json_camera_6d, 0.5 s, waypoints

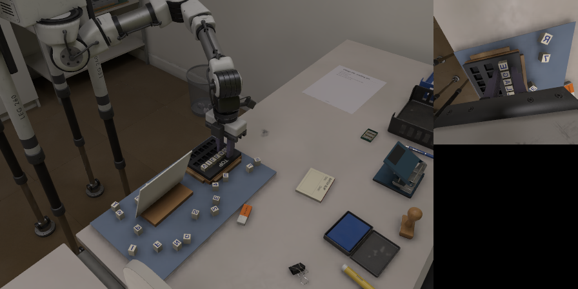R 24 17 1042, -1 75 66, 76 43 -49, 25. Camera 1494, 1 -76 -65
{"arm": {"position": [0.024, 0.017, 1.042], "rotation": [0.654, -0.493, 0.573, 0.756, 0.434, -0.490], "gripper": 0.025}}

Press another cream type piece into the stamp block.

{"arm": {"position": [0.028, 0.001, 1.032], "rotation": [0.713, -0.452, 0.536, 0.701, 0.468, -0.538], "gripper": 0.021}}
